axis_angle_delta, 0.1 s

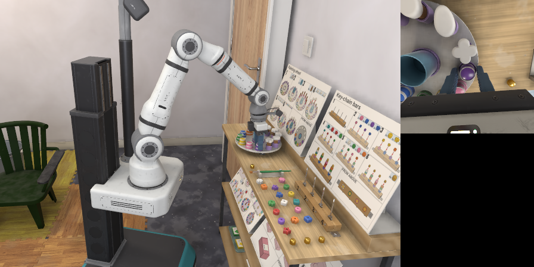R 510 236 51, 10 3 -99, 30 -95 0, 36. Base. Camera 473 -1038 655, -16 90 -41, 98 18 2

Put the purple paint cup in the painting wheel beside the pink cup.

position: 0.0 0.0 0.3; gripper: 4.2
base: 0.0 0.0 0.0
